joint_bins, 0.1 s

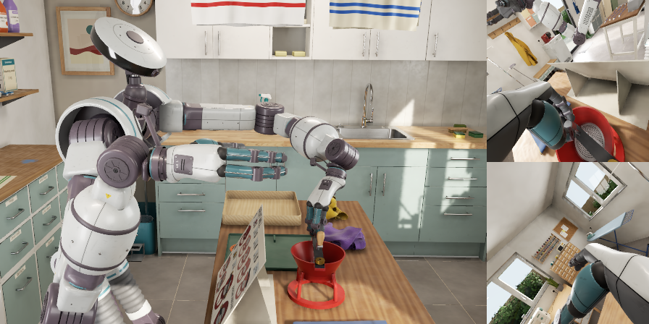R joints 26 42 52 123 66 -68 79, 550 -600 1392, 79 61 -6, 61 -79 3, 119, tips 21 -14 152, 30 130 154, 6 130 155. L joints 106 25 -95 82 122 -65 -66, 694 -71 1026, 1 0 -100, 42 91 0, 12, tips 21 -40 153, 34 -72 155, 10 -73 154. Torso joints 511. Base. Camera 640 -1474 1612, -13 96 -26, 99 13 1

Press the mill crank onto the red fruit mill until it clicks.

128 128 128 128 128 128 128 255 128 128 128 128 128 128 128 128 128 127 129 128 129 127 130 128 1 128 128 128 128 128 128 128 128 128 128 128 128 128
